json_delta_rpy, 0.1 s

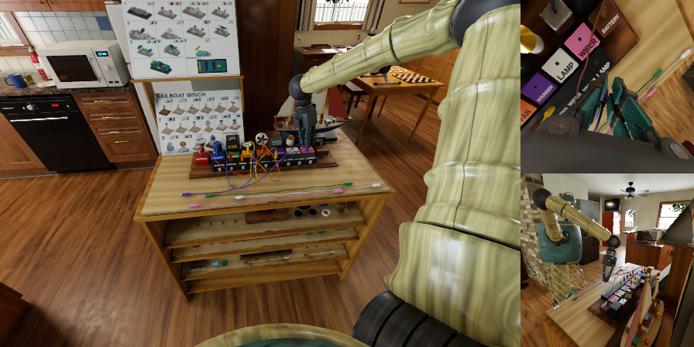R 699 -599 151, -13 -22 -97, -98 -12 15, 11. Base. Head -29 39. Camera 124 -43 619, 67 -38 -64, -49 -87 0

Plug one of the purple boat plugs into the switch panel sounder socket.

{"arm": {"position": {"x": 7.2, "y": -1.1, "z": 5.3}, "rotation": {"roll": 4.0, "pitch": -0.2, "yaw": 1.5}, "grip": 0.00}}
